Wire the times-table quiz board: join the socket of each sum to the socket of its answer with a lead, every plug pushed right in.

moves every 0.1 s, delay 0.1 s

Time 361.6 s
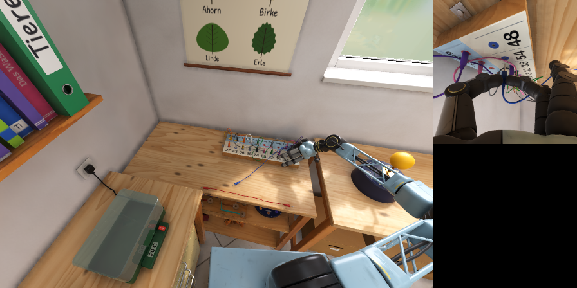C547 R616714436448571547435502424004t500484659i530598676m500511660r470595676e671639292

hold
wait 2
R500501499
hold
R501503499
R500505500
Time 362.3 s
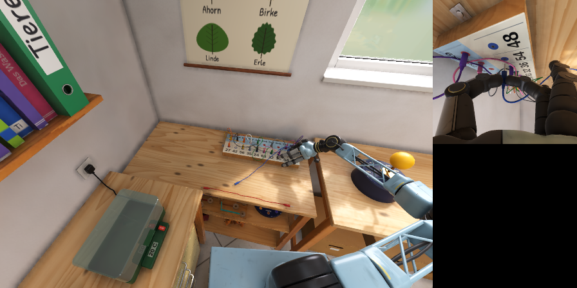C547 R616715436448571547435502424004t500484659i530598676m500511660r470595676e671640292

R500507500
R499507501
R498505503i500499500m500477485
R496502506
R495500509
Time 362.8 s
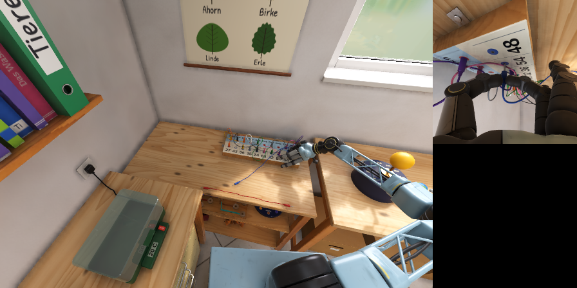C547 R616718436447571547435502424004t500484659i530597676m500511660r470595676e670642293

R495499509i500498500
R496499509
R495499508
R495500508
R496500507
